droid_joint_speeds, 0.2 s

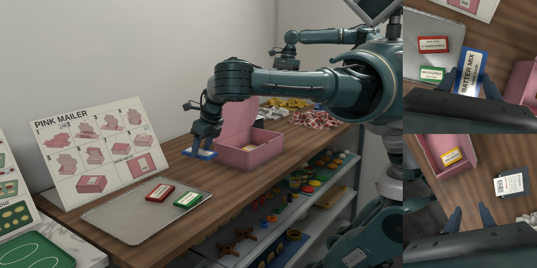R joints 112 54 -110 86 114 -80 -48, 518 -284 1020, 5 24 -97, 97 -23 0, 39. L joints 108 58 -122 108 76 -60 58, 504 291 905, 34 3 -94, 6 -100 -1, 57. Torso joints 374. Base. Camera -240 1124 1340, 63 -71 -32, -76 -65 -4

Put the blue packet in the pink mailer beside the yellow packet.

[-0.01, 0.00, 0.00, 0.01, -0.01, 0.01, 0.00, 0.64, -0.04, -0.53, 0.14, 0.13, -0.02, -0.10, 0.57, 0.57, 0.007, 0.000, 0.000, 0.00]
